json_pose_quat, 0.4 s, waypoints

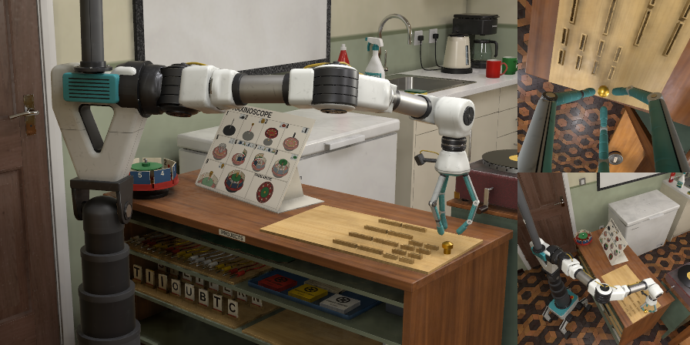R 211 -843 894, 0 1 -100, 78 -62 0, 38, tips 0 -26 199, 22 13 199, -22 13 199. Base. Camera -1814 -868 1543, 94 24 -25, 24 -97 0
{"arm": {"position": [0.211, -0.843, 0.894], "rotation": [0.003, -0.900, -0.435, -0.001], "gripper": 0.038, "thumb": [0.000, -0.026, 0.199], "index": [0.022, 0.013, 0.199], "middle": [-0.022, 0.013, 0.199]}, "base": [0.000, 0.000, 0.000]}

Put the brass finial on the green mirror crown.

{"arm": {"position": [0.211, -0.842, 0.853], "rotation": [-0.001, -0.908, -0.420, 0.002]}}
